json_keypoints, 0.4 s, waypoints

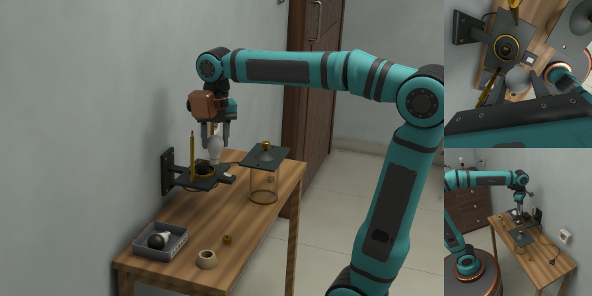R 459 -205 980, 0 1 -100, -94 -34 -1, 48. Camera 335 1326 1662, 6 -91 -41, -100 -7 1
{"arm": {"points": [458.1, -205.9, 1099.9, 490.7, -193.4, 980.1, 426.6, -216.8, 979.7]}}

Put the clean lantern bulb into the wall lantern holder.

{"arm": {"points": [494.9, -242.4, 1101.9, 516.5, -218.5, 982.0, 474.4, -266.6, 981.8]}}
